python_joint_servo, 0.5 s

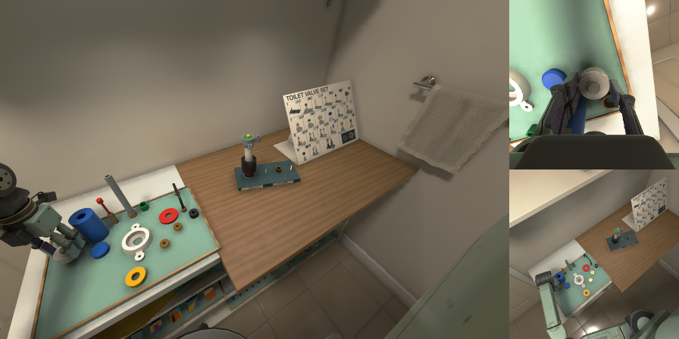R joints -74 100 88 92 80 91 4, 713 253 851, 1 0 -100, 38 92 0, 49. Torso joints 603. Base. Camera 229 -44 1342, 65 -40 -64, -52 -85 0
arm.servo_j([-1.290, 1.737, 1.541, 1.600, 1.404, 1.589, 0.077])
arm.gripper.move(0.049)
torso.move(0.603)
base.move(0.000, 0.000, 0.000)

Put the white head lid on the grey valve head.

arm.servo_j([-1.378, 1.833, 1.438, 1.884, 1.282, 1.612, -0.300])
arm.gripper.move(0.046)
